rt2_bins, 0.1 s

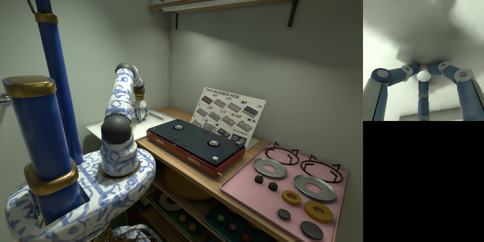R 459 444 18, 2 0 -100, 69 73 1, 21, tips 0 -18 146, 16 9 146, -16 9 146. Base. Camera -230 -605 527, 67 63 -38, 70 -72 4

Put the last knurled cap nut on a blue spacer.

0 128 128 132 128 128 128 245 128 128 128 128 128 128 128 128 128 128 128 128
